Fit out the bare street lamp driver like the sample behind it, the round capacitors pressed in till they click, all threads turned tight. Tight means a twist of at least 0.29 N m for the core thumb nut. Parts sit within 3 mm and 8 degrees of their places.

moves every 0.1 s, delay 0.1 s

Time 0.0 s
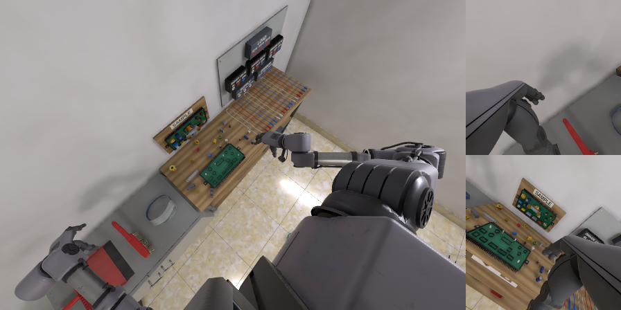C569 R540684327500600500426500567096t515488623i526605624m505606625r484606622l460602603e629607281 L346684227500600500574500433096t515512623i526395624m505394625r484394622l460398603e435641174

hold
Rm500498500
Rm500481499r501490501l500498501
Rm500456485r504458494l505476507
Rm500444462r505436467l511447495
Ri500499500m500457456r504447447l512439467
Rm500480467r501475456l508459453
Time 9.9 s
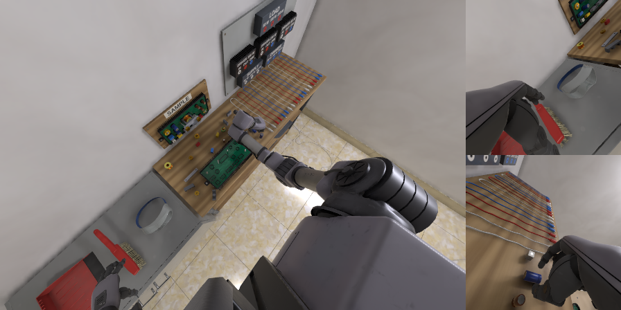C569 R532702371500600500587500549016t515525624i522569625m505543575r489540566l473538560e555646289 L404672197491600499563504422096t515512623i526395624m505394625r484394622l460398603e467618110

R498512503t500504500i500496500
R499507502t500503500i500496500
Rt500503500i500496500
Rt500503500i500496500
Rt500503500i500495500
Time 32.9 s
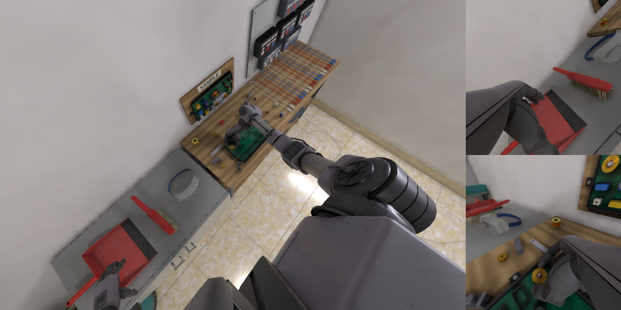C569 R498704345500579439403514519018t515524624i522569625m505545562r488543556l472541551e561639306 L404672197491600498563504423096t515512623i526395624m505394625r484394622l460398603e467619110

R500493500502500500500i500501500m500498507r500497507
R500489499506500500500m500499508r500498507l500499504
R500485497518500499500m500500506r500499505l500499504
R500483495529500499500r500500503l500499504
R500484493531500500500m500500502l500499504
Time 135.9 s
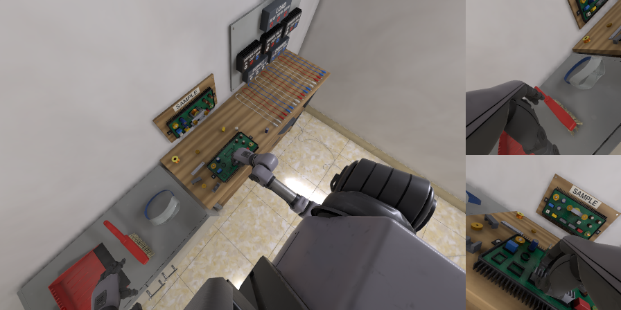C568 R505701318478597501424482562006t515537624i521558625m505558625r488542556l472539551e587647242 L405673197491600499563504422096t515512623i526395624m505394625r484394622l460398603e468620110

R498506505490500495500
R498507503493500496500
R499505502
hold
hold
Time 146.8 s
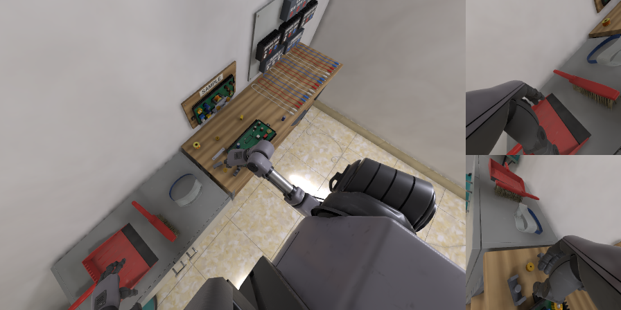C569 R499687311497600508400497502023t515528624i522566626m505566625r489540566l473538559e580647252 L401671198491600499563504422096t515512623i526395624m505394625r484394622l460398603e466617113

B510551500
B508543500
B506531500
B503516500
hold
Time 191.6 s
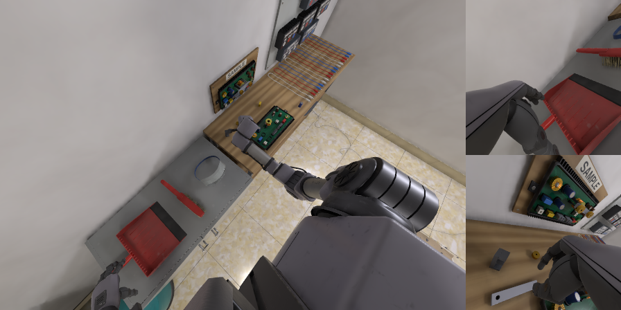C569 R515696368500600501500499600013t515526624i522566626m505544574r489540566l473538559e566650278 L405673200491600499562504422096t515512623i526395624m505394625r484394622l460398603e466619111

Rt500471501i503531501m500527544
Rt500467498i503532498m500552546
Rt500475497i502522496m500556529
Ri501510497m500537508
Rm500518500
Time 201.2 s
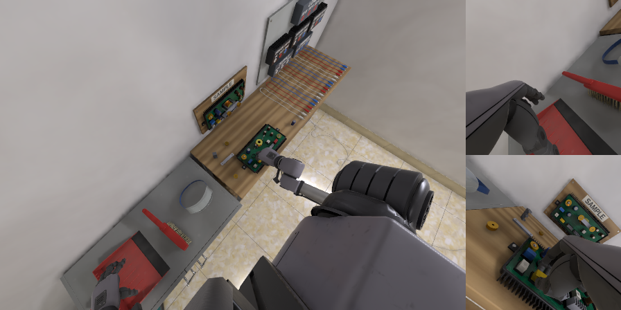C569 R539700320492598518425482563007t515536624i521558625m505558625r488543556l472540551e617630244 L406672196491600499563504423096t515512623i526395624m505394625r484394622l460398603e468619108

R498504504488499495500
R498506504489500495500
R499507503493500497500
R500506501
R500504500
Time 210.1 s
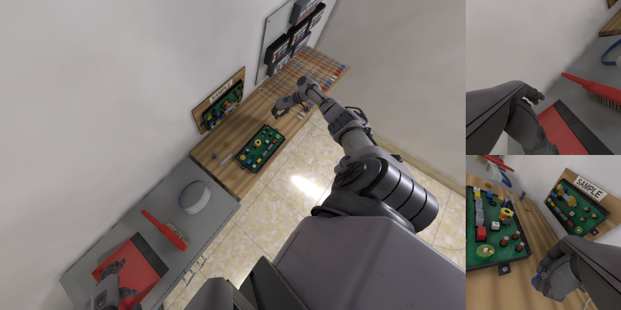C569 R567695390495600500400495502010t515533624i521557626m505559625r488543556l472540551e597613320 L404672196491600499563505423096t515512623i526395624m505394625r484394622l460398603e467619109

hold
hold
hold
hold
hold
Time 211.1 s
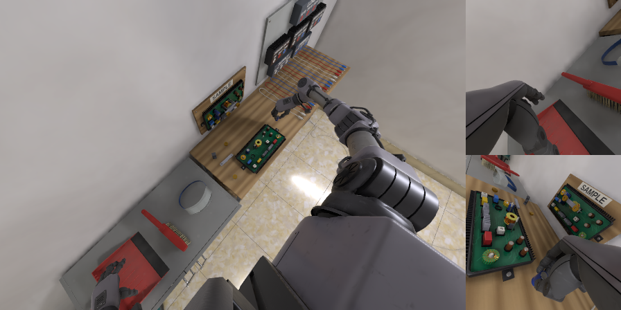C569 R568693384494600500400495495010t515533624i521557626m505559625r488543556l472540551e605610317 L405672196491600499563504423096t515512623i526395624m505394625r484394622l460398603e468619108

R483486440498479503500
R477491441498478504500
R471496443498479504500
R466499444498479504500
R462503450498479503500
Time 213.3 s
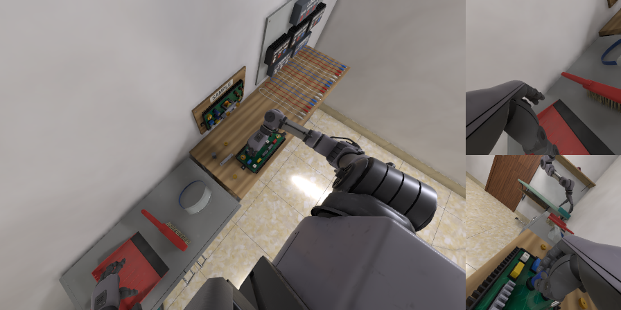C569 R531696329488598487435482426010t515533624i521557626m505559625r488543556l472540551e601629299 L406672196491600499563504423096t515512623i526395624m505394625r484394622l460398603e468618108

R499502500500500498500
R499504499500499497500
R499505498500499497500
R500505499
R501503501
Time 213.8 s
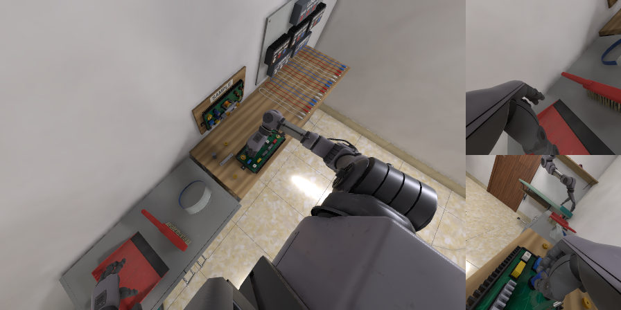C569 R531698328492599487435484425010t515533624i521557626m505559625r488543556l472540551e599631298 L405672196491600498563504423096t515512623i526395624m505394625r484394622l460398603e468619108

R502501502
R500501500504500497500
R498503498507500493500
R497505496508500493500
R498506497506500495500
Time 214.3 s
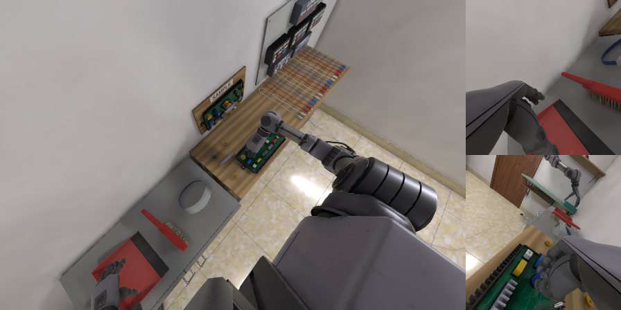C569 R530699328498600492435493425010t515533624i521558626m505559625r488543556l472540551e598633296 L405672196491600498563504423096t515512623i526395624m505394625r484394622l460398603e468619109

R499507499
R500509499
R501511499
R501512499
hold
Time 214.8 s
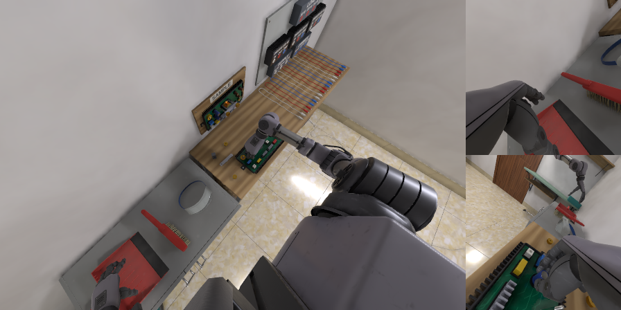C569 R530700328500600496435498424010t515533623i521557626m505558624r488543556l472540551e597635293 L406672196491600499563504423096t515512623i526395624m505394625r484394622l460398603e468619108

hold
R501505500t502520493i499488496m500490496
R501500500t501507498i500496499m500496499
R500500500t500499500i500501500m500500499
R500500500m500500499
Rm500500499
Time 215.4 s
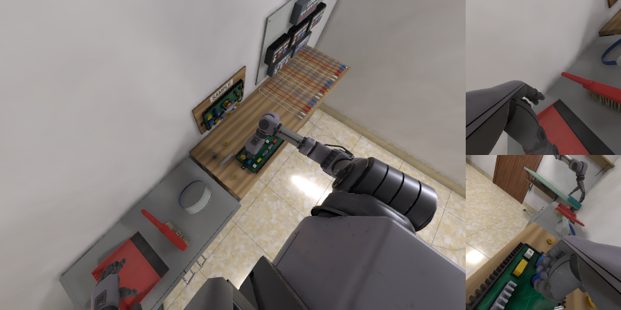C569 R529699326501600496434498425012t515532624i521559626m505559625r488543556l472540551e596634291 L403671196491600499562504422096t515512623i526395624m505394625r484394622l460398603e465618107

R500497501500501500500t500500499i500501500m500501500
R500490501501504500500t500498500i500503500m500503500
R500482501501508500500t500494500i501508499m500506500r500499503l500499502
R501477500502516500500t500494501i501509499m500506501r500498506l501498505
R501475499502521500500t500496501i501506500r500497507l501497506
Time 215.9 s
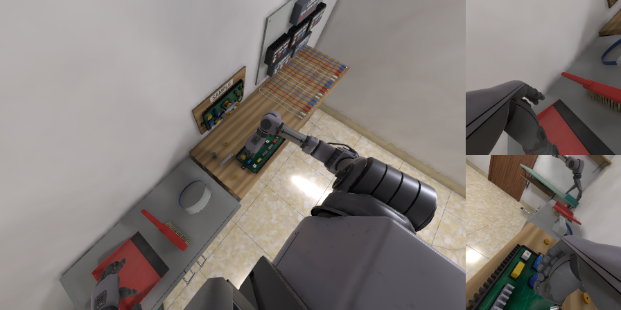C569 R530695328501600497430499428019t515529623i522563626m505563625r488543556l472540551e602632295 L405672196491600499563504423096t515512623i526395624m505394625r484394622l460398603e468618108

R500484498501515501500t500500501i500502500r500498506l500498505
R499493499i500499500r500499504l500500504
Rr500500503
R500500500500500500500i500499500
Rl500500501
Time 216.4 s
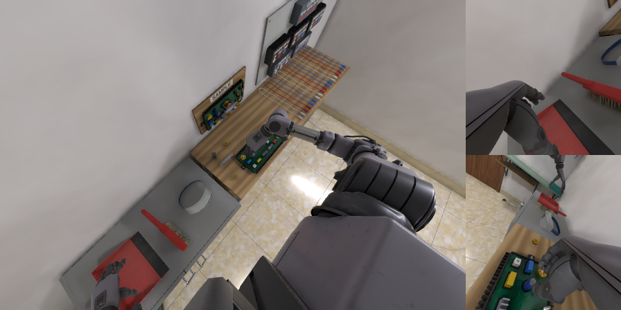C569 R530688328500600499417499444026t515526625i522568625m505567626r489540565l473537558e612622298 L405672196491600499563504423096t515512623i526395624m505394625r484394622l460398603e468618108

hold
Rt500496500i501505501m500496497
Rt500484502i502518503m500484486
Rt500471501i503530501m500479469
Rt500467498i503531498m500480460
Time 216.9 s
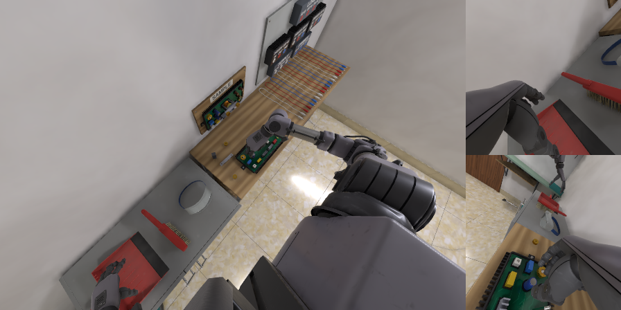C569 R530688328500600499417500444035t515518626i523579628m505557617r489540566l473537559e612622298 L405672196491600499563504423096t515512623i526395624m505394625r484394622l460398603e468618108

Rt500476496m500491467
Rt500487497m500498483
Rm500499492
Rm500500495
Rm500501496
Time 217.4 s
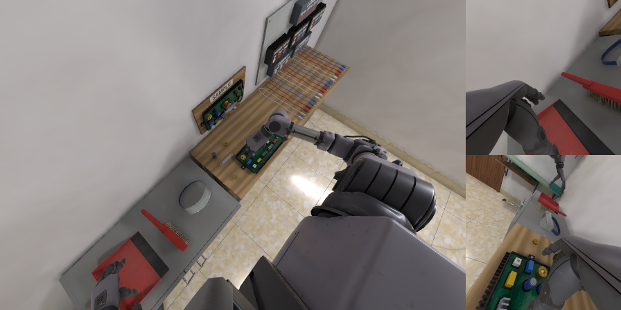C569 R530688328500600499417500444071t515488623i526604625m505542578r489540566l473537559e612622298 L405672196491600499563504423096t515512623i526395624m505394625r484394622l460398603e468618108

R499500500t500502501i499497501
R496500500500501500500t500505501i499493501
R492500500t500504501
R487501500500502500500t500506501
R484501501500502500500t500505501i500497500
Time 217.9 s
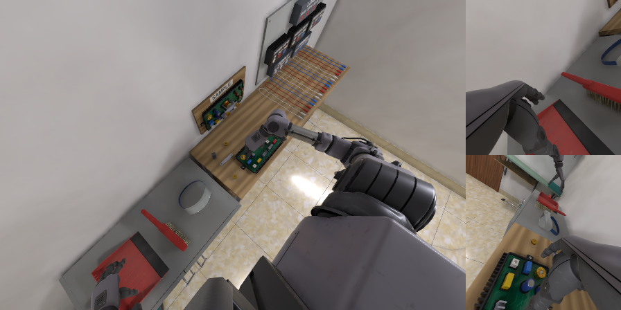C569 R528688328500600499417500445064t515492624i525597626m505544574r489540566l473537559e610624297 L406672196491600499563504423096t515512623i526395624m505394625r484394622l460398603e468619108

R483500500500502500500i500496500
R484500500500502500500
R484501501500503500500t500501500i500497500
R484501501i500497499
R483500500500502500500t500500499i500497500
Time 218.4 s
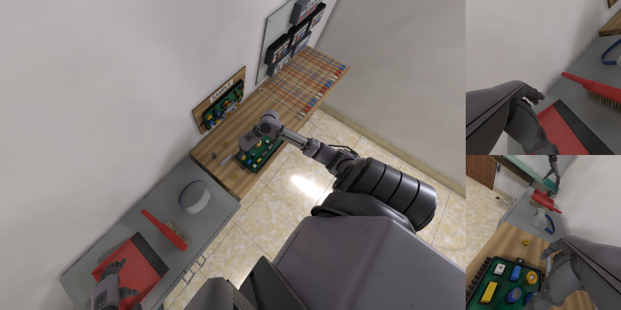C569 R519689328500600499414499449056t515497625i525593626m505544574r489540566l473537559e601633293 L405672196491600498563504423096t515512623i526395624m505394625r484394622l460398603e468619109

R482500500501502500500t500503500i500496500
R483500500501502500500t500504500i500494500
R484500500500503500500t500504500i500495500
R484500501t500503500i500496500
R483501501500502500500t500503500i500495500
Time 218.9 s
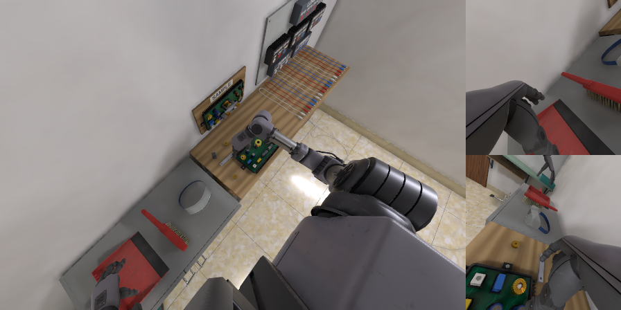C569 R510689328500600499412500452049t515501625i524585626m505544574r489540566l473537559e591640289 L406672196491600498563504423096t515512623i526395624m505394625r484394622l460398603e468619109

R483500500501502500500t500503500i500495500
R484500500500503500500t500503500i500495500
R484500500500503500500t500503500i500495500
R483501500500502500500t500503500i500495500
R483500500501502500500i500495500
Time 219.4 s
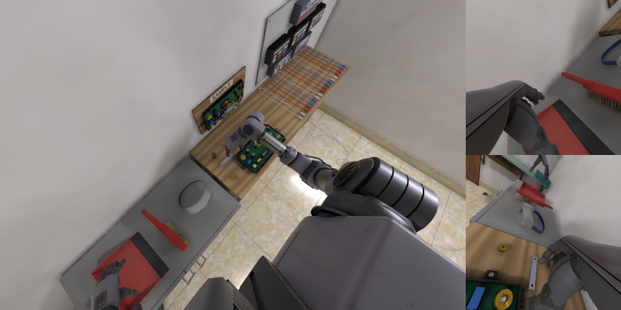C569 R502689328500600499410500456041t515505625i523578626m505544574r489540566l473537559e580645286 L406672196491600499563504423096t515512623i526395624m505394625r484394622l460398603e468619108

R484500501501502500500t500503500i500495500
R484500501500502500500i500495500
R483501500500502500500t500503500i500495500
R483501500500502500500t500503500i500495500
R483500500500502500500t499503500i499495500
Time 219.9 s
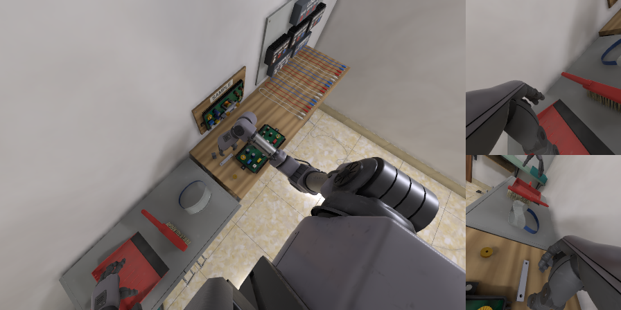C569 R493689328500600500409500459034t516508625i523571626m505544574r489540566l473537559e570647283 L406672196491600498563504423096t515512623i526395624m505394625r484394622l460398603e468619108

R483500501500503500500t499504500i499495500
R483500501t500505500i500495500
R483500500501502500500t500505500i499495500
R483500500501502500500t500505500i499495500
R484500500500503500500t500506500i500494500
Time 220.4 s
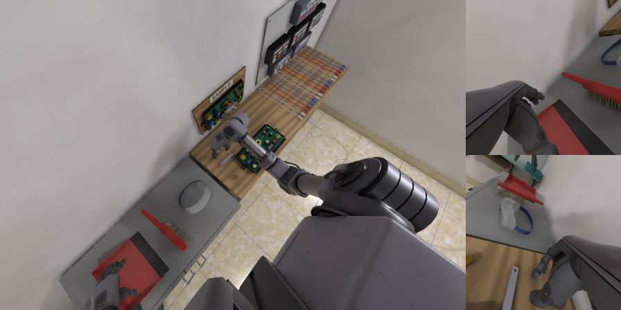C569 R484690329500600500407500463024t515515625i522563626m505544574r489540566l473537559e559648281 L405672196491600498563504423096t515512623i526395624m505394625r484394622l460398603e468619108

R484500500500503500500t500506500i499494500
R484501500t500507500i499494500
R484502501500502500500t500507500i499494500
R488504501t500507500i499494500
R493506500t500507499i499494499
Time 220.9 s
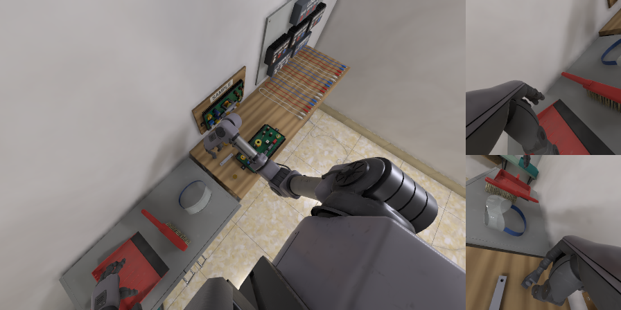C569 R476690329500600499406500467010t515524625i521555626m505544574r489540566l473537559e550648279 L405672196491600498563504423096t515512623i526395624m505394625r484394622l460398603e468619109

Rt500507499
Rt500506500
hold
R500501500t500504500
R500501500t500506500
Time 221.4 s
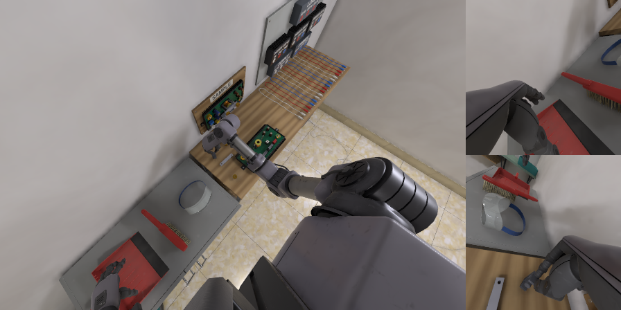C569 R474692329500600500406500467000t515532625i521549625m505544574r489540566l473537559e548648279 L405672196491600499563504423096t515512623i526395624m505394625r484394622l460398603e468619108

Rt500506500
R500502500t500505500
R500504500t500506500
R500505500t500503499
R500504500t501506498i500495498m500500499r500500499
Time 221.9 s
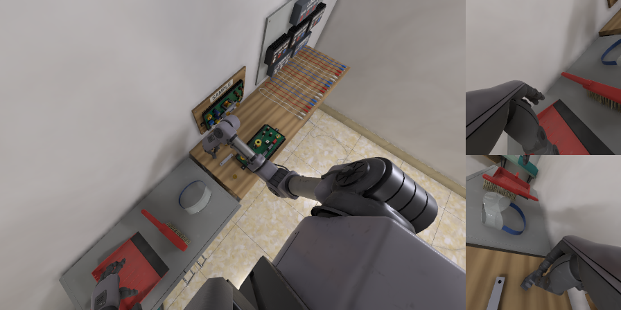C569 R474693329500600500406500467000t515539625i521550625m505544574r489540566l473537559e548648279 L405672196491600499563504423096t515512623i526395624m505394625r484394622l460398603e468619108

R500504500m500500497r500500497l500500498
R500500500t501509497i499491497
Rt501512496i499489495m500500497r500500497l500500497
Rt501510497i499491496m500500497r500500497
Rt502510497i499490496m500500497l500500498
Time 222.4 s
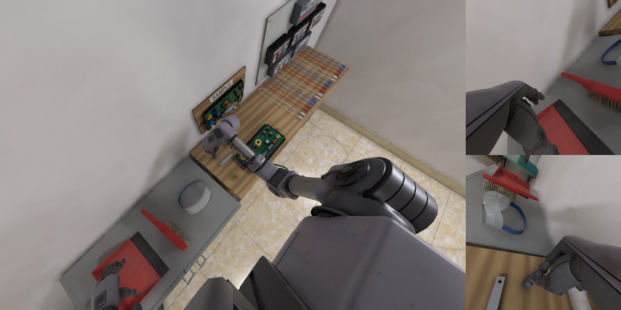C569 R474693329500600500406500467000t514540624i521548625m505544571r489540562l473537557e548648279 L405672196491600499563504423096t515512623i526395624m505394625r484394622l460398603e468619109

Rt502511496i499490496m500500497r500500497l500500498
Rm500500497r500501497l500500498
Ri499489495m500500497l500500498
Rt502504499i500496499m500500497r500501497l500501498
R501500500t502503499i500498499r500501499
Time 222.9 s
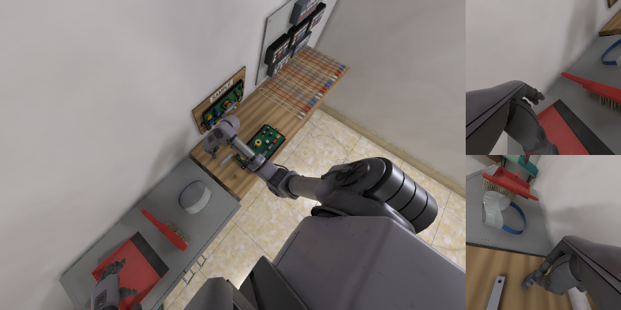C569 R474693329500600500406500467000t513541624i520548625m505544566r488541558l473537554e548648279 L405672196491600499563504423096t515512623i526395624m505394625r484394622l460398603e468619108

Rm500501500r500501501l500501500
R500501500m500500502r500500502
R498502501t501503499r500499502l500500501
R497502503r500499502l500500501
R496502503t502506498i500494498m500500501l500500501
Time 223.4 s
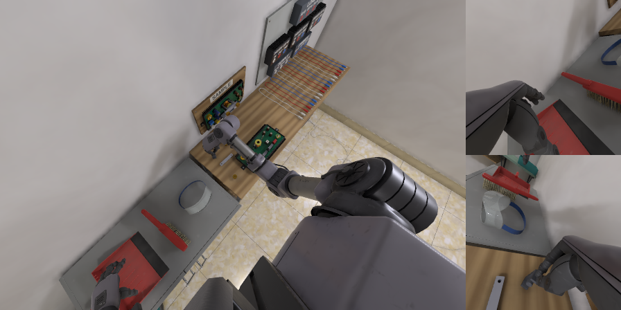C569 R474693329500600500406500467000t514540624i521549625m505544567r488541559l473538554e548648279 L406672196491600499563504423096t515512623i526395624m505394625r484394622l460398603e468619108

R497502503t502507498
R498502501t502508498
Ri500495498
Rt502509498i499494498
Rr500500499
R500500500t502508498i499495498
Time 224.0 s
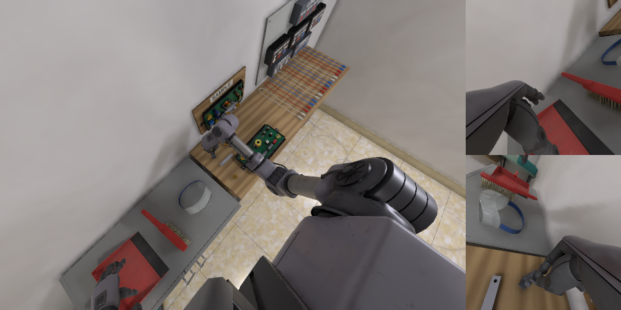C569 R473693330500600500406500467000t513539624i520547625m505544568r488541560l473539554e547648280 L405672196491600499563504423096t515512623i526395624m505394625r484394622l460398603e468619108

R500498500t502500499i500504501m500500502r500500502l500500501
R500496500t502489500i502517502m500499505r500499505l500499504
R500492501t502483500i502524502m500500506r500499506l500499505
R500489501i502522501m500500505
R500487500i501512499r500500502
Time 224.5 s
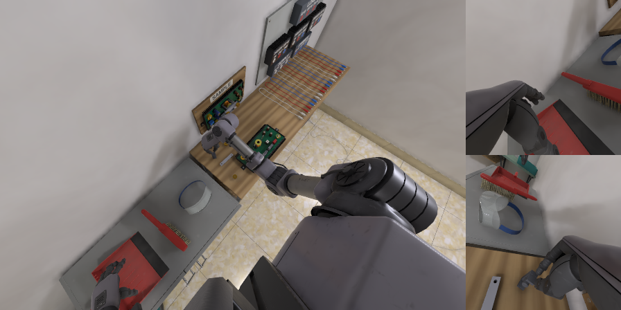C569 R473692330500600500406500467005t515531625i521559627m505543572r489540564l473538558e547647280 L405672196491600499563504423096t515512623i526395624m505394625r484394622l460398603e468618108

R500486499
R500486500
R500489500
hold
hold
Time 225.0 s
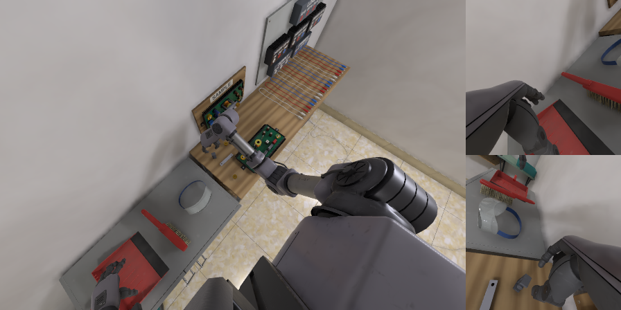C569 R473685330500600500406500467021t515522625i523571626m505544574r489540566l473538559e547647281 L405672196491600499563504423096t515512623i526395624m505394625r484394622l460398603e468618108

R500500500
hold
hold
R505500505502510501500
R510499509503521501500
R515498513505531501500
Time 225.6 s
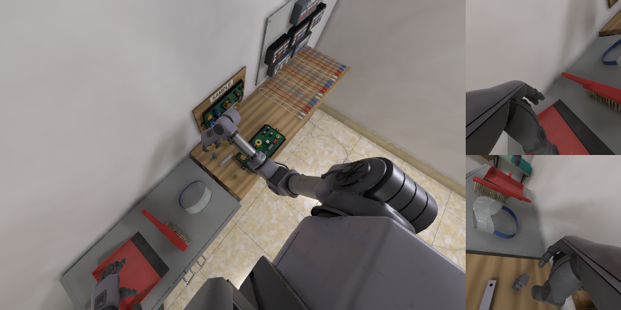C569 R474684332499600501403500476021t515522625i523571626m505544574r489540566l473538559e548648280 L405672196491600499563504423096t515512623i526395624m505394625r484394622l460398603e468619108

R516497517506538501500
R517497519507542501500
R517497518507540500500
R515498515507535499500
R510498512505526499500
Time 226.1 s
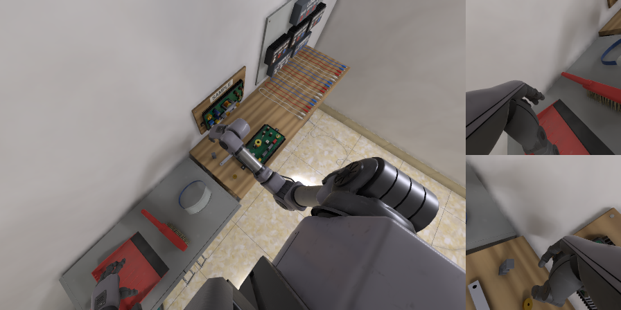C569 R483683341503599511410498543021t515522625i523571626m505544574r489540566l473538559e554651268 L406672196491600498563504423096t515512623i526395624m505394625r484394622l460398603e468618108

R505499507503515499500
hold
hold
hold
hold
hold
